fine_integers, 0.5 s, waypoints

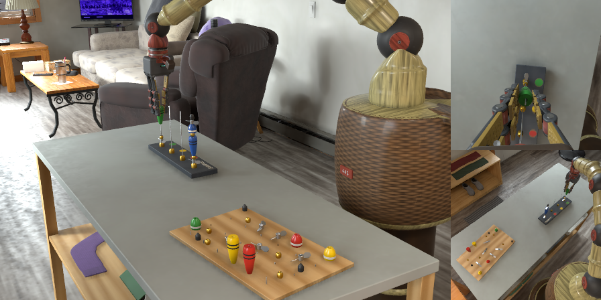R 610 -507 155, 1 -6 -100, -97 -24 0, 22. Base. Camera 1149 1339 628, -37 -88 -31, -92 39 -3
61030,-50709,15549,24395,-19170,719,2228,0,0,0

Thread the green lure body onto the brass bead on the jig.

60977,-50663,11436,24361,-19144,814,3445,-4,0,0
